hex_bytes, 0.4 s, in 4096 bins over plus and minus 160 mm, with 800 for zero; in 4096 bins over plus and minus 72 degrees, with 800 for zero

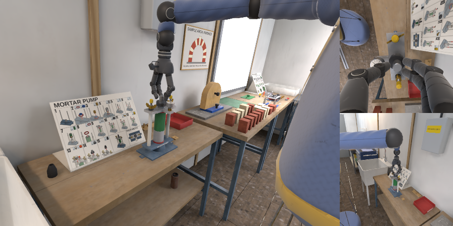R -17 226 904, 2 100 2, -66 0 75, 29, tips 0 -26 176, 15 25 178, -15 25 178. Base. Camera 528, 3 33 94, 100 -9 0

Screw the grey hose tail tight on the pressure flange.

7EC7FB7FF7F68094A6CFB800800800800800800800800800800800800
